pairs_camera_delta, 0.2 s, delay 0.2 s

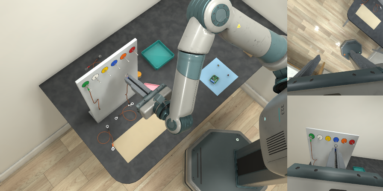R -53 -58 952, -64 -55 53, 74 -61 26, 5. L 225 447 676, -1 38 92, 7 -92 38, 128. Base. Camera 1294, 1 -39 -92

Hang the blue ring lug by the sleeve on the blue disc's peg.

R: position x=-21 y=-19 z=+10 grip=-5 | L: position x=+0 y=+0 z=+0 rotation rx=-0.1 ry=-0.1 rz=+0.0
